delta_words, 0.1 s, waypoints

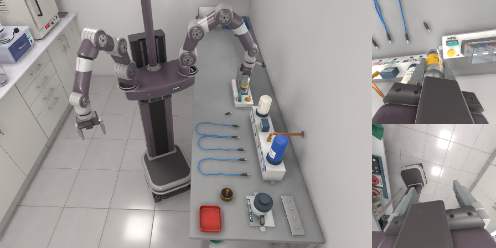R -476 917 847, 0 100 0, -93 0 -38, 94. L 372 940 1313, -1 100 0, 34 1 94, 43. Base. Camera 1197, -1 71 71, 100 1 0

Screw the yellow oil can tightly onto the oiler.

R left 1 tipaway 0 L right 45 down 19 away 61 ccw 10 close 10 B500500500
